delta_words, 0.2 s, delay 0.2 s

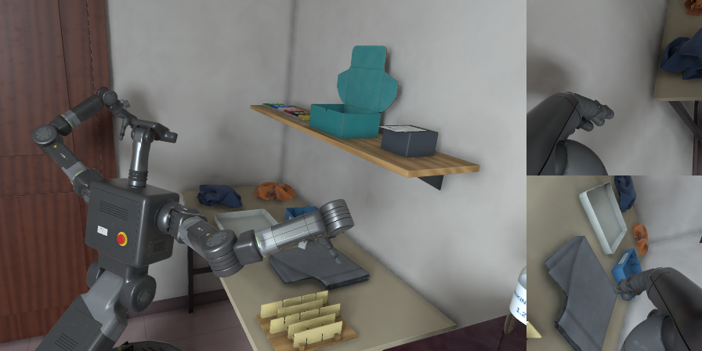R 212 535 981, 38 87 30, -49 -9 87, 96, tips 15 -12 123, 23 106 124, 6 106 125, -10 40 66, -21 39 60. L -613 403 1758, 0 100 0, -51 0 -86, 96, tips 15 12 123, 21 -106 124, 4 -106 125, -13 -107 122, -28 -104 102. Base. Camera 1566, 2 31 95, 100 -5 0

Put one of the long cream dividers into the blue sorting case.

R left 16 down 8 near 53 tipnear 2 cw 4 tipleft 2t500500500i500500500r500500500l500500500 L up 1 B500500500
